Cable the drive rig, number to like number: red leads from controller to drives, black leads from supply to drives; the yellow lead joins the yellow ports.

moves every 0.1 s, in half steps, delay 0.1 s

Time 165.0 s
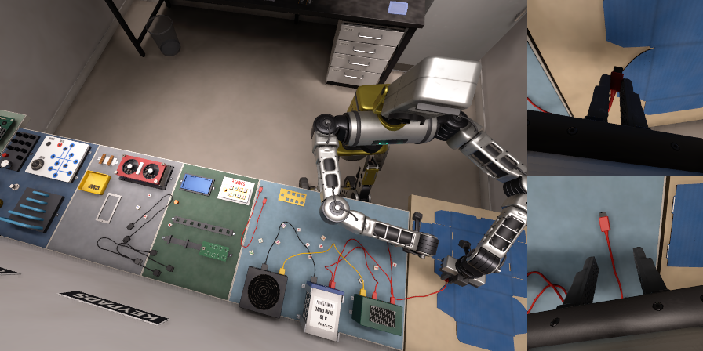C570 R619753278508597523600492497045e548700293 L657754238505596472586481452014e701696308

R495544540527504508494
R496548536524502509500
R496546528519502508500
R498540514e507518504
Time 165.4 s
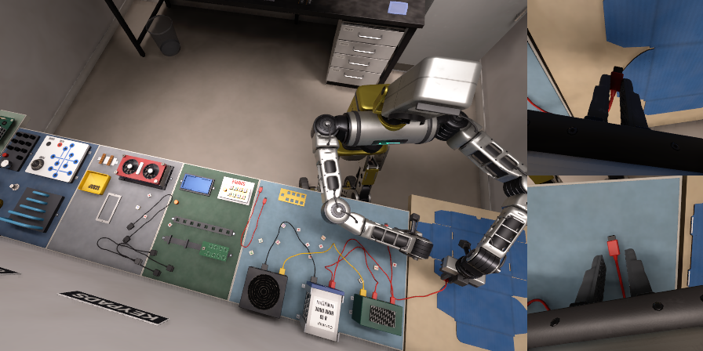C570 R618762286504591540600499494025e551707293 L657754238505596472586481452014e701696308

R499532504
R500520500
R500512500
hold
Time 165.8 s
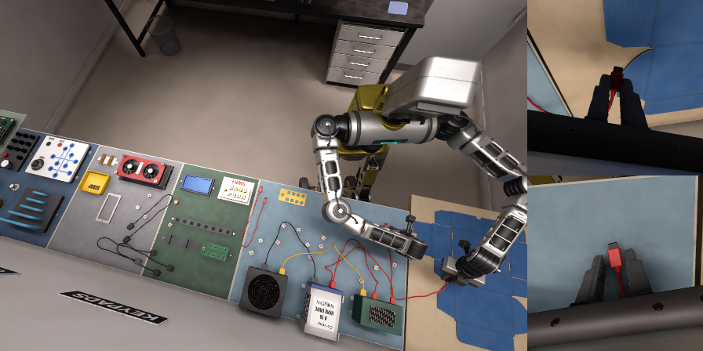C570 R618769288502590544600501494025e552711294 L657754238505596472586481452014e701695308

hold
R500502500500500500475
hold
hold
